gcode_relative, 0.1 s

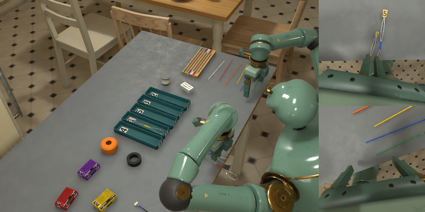R 504 -219 51, 0 0 -100, 0 -100 0, 110. L 430 174 44, 6 0 -100, -8 -100 0, 13. Camera 52 844 1032, 49 -52 -70, -76 -64 -6

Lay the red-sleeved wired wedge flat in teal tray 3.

T2 G91 G1 X-2.7 Y-0.5 Z0.2
